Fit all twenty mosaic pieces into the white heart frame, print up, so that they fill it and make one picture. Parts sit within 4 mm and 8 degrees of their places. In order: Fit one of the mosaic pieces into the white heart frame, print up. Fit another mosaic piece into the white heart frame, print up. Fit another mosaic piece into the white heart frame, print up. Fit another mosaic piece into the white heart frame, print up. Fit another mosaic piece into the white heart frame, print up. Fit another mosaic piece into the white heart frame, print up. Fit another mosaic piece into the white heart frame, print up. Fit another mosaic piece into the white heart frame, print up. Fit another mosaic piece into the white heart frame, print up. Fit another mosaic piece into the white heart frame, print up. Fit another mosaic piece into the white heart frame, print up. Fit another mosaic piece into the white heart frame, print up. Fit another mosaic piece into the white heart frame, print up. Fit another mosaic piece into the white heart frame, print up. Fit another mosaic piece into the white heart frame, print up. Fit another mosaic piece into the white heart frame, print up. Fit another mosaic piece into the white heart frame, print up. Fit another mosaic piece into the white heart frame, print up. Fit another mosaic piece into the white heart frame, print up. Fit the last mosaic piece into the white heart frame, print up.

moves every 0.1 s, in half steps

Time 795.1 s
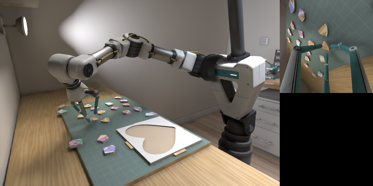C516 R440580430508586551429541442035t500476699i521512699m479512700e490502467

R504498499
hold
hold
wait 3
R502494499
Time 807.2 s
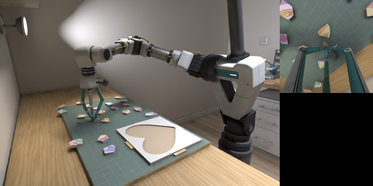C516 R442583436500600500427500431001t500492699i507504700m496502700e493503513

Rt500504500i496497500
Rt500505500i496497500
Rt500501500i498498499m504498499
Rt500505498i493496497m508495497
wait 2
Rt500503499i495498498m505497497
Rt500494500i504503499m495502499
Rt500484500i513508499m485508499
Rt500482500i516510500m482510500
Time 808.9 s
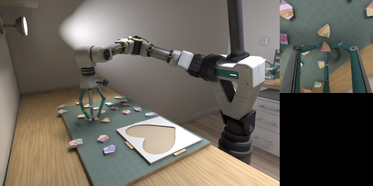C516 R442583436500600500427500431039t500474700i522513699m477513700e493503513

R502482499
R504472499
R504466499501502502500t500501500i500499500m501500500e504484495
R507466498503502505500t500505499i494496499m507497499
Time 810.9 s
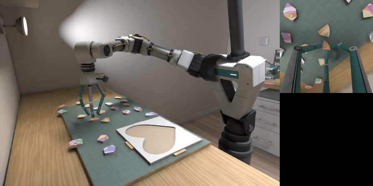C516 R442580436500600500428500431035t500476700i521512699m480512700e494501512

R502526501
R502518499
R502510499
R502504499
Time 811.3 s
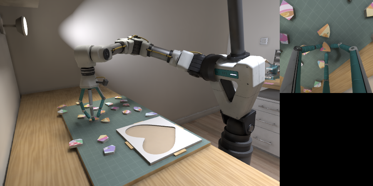C516 R442583436500600500428500431035t500476700i521512699m480512700e493503512

hold
hold
Rt500503500i498499500m503499500
Rt500505500i496498500m505497500
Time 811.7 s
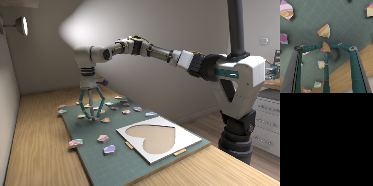C516 R442583436500600500428500431033t500477700i521512699m480511700e493503512

Rt500505500i496498500
Rt500505500i496498500m504497500
Rt500505500i496498500m504497500
Rt500505500i496498500m505498500
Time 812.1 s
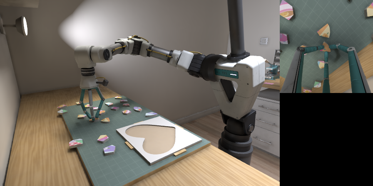C516 R442583436500600500428500431018t500485699i514509699m487507700e493503512

Rt500505500i496498500m505498500
Rt500505500i496498500m505498500
Rt500505500i496498500m504497500
Rt500505500i496497500m504497500
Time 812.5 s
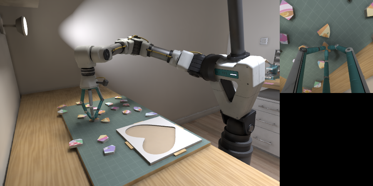C516 R442583436500600500428500431007t500491700i510506699m492505700e493503512

Rt500505500i496497500m504497500
Rt500505500i496497500m504498500
Ri496498500
Ri495497500
Rt500506498i495497498m507495497
Rt500507498i494496497m508495497
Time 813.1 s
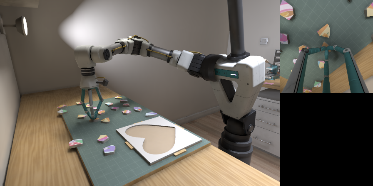C516 R442583436500600500428500431000t500495700i506504701m495504701e493503512

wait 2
Rt500504498i496497498m505496497
Rt500493499i504502499m496501499
Rt500482499i513508499m486507499
Rt500480500i516509500m483509500
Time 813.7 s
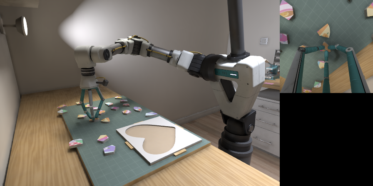C516 R442583436500600500428500431012t500487699i511506699m490506699e493503512

hold
hold
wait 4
R504490499
R504482499
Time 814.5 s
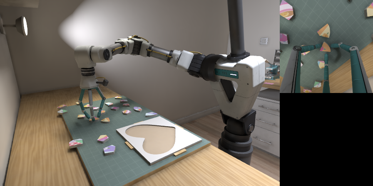C516 R442583436500600500428500431039t500474700i522513699m478513700e493503512

R504472499499498504500
R506466500500496506500t500501500m501500500e505486504
R511466499500492513500t500505498i494497498m506497498
R513472498500488519500t500502500i499499500m501499500
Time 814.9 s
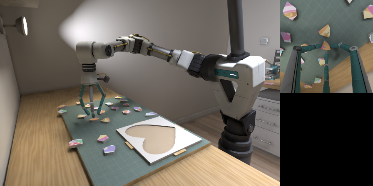C516 R442578436497600500429498429035t500476699i521512699m480512699e494500513

R515482498500486521500
R515490500500486521500i502501501m498501501
R511496499501490517500
R509498499501494511500
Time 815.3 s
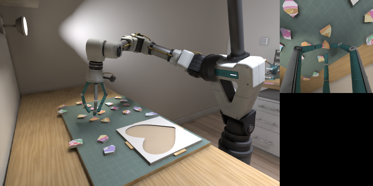C516 R443576436484599500436490424035t500476700i521512699m479512700e496500518

R505498497501496504500
hold
hold
hold
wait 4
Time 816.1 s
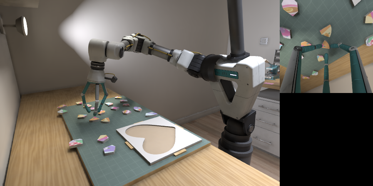C516 R443576435483598500437489423035t500476700i521512699m479512700e497500519

hold
R494504500501498482500
R485514500502496465500
R484524497502496467500
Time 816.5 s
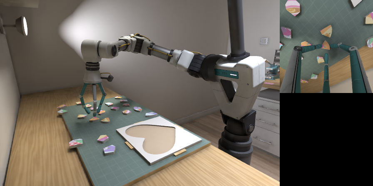C516 R443577436492600500437495422035t500476700i521512699m479512700e495500515

R492530498e485518474
R502524501e493510489
R504516501
R504510499500500500500
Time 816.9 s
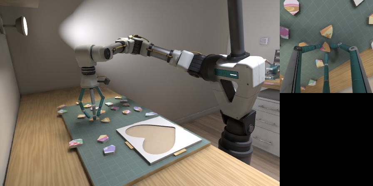C516 R442582436500600500438500422035t500476700i521512699m479512700e493502512

R502504499t500503500i498499500m503499500
Rt500506500i496498500m505498500
Ri496498500m505497500
Rt500506500i496498500m504497500
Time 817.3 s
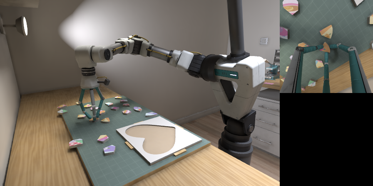C516 R442583436500600500438500422024t500482700i517510699m484509700e493502512

Rt500506500i496498500m504497500
Rt500506500i496498500m505497500
Rt500506500i496498500m505498500
Rt500506500i496498500m505498500
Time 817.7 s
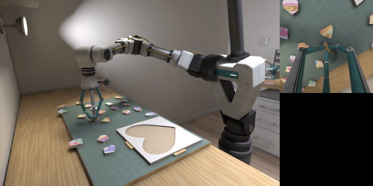C516 R442583436500600500438500422010t500491700i512507699m490506700e493502512

Rt500506500i496498500m505497500
Rt500506500i496498500m504497500
Ri496498500m504497500
Ri496498500m504497499
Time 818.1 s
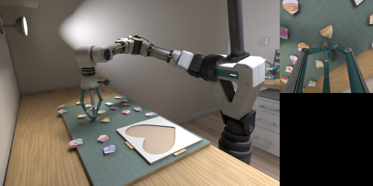C516 R442583436500600500438500422001t500496700i507505699m494504700e493502512

Ri496497500m504497499
Ri496497500
Rt500504498i497498498m504497498
Rt500508497i492495496m509494496
Rt500511496i489493495m513492495
Rm512492495
Rt500509496i490494496
Rt500502497i496498497m504496496
Rt500488500i508504500m492504499
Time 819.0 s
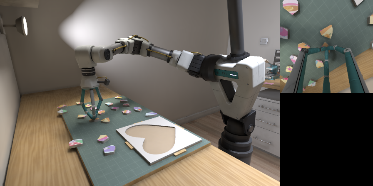C516 R442583436500600500438500422000t500496699i505503699m495503700e493502512

Rt500479500i516509500m483509499
Rt500481501i516509501m483509501
Rm490506501
hold
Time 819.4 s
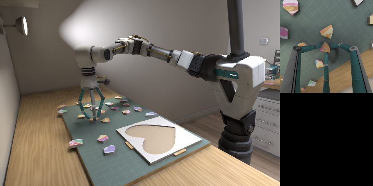C516 R442583436500600500438500422039t500474700i522513699m478513700e493502512

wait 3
R502490499
R502482499
R502470501499500498500
R499466502499500496500t500502500i498499500m501499500
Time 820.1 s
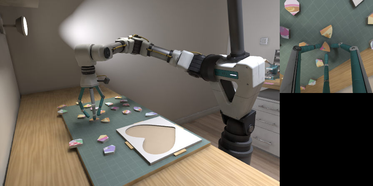C516 R442581436500600500438500422039t500474700i522513699m478513700e493502512

R495466503497498491500t500505499i495497499m506497499
R491472503495498488500t500501500i499499500m501499500
R491482503494496486500
R493490504494496486500
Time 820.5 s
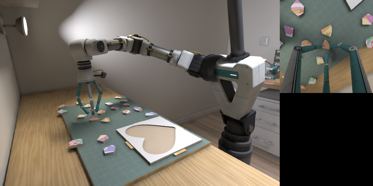C516 R441577436506600498439502421033t500477699i520511699m480511699e493502511

R495496503495498490500
R498498501498500493500
R500496500499500498500
hold
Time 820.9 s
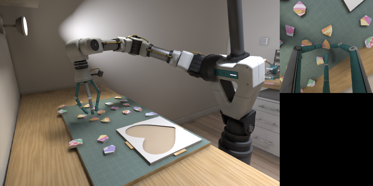C516 R440576436512599495440503420035t500476700i521512699m479512700e492503510

hold
hold
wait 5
R514506496507518512500
R524516491511532524500e509482513
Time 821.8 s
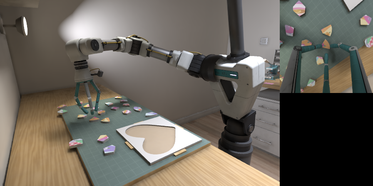C516 R440577436510599495438503422035t500476700i521512699m479512700e493502510

R524524491512530522500
R514528494
R505528497
R502522501
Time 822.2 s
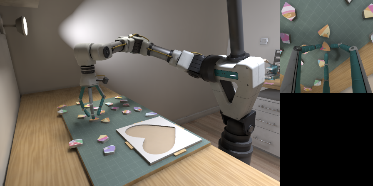C516 R442582435500600500428500431035t500476700i521512699m479512700e494501512

hold
Rt500503500i498499500m503499500
R502500499t500505500i496498500m505498500
R502498499t500505500m505497500
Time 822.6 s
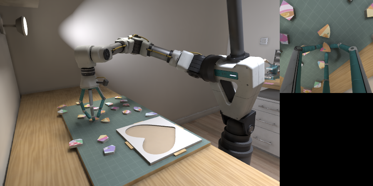C516 R442583436501600500428500431032t500478700i520511699m481511700e493502512

Rt500505500i496498500m504497500
Rt500505500i496498500m504497500
Rt500505500i496498500m504497500
Rt500505500i496498500m505498500
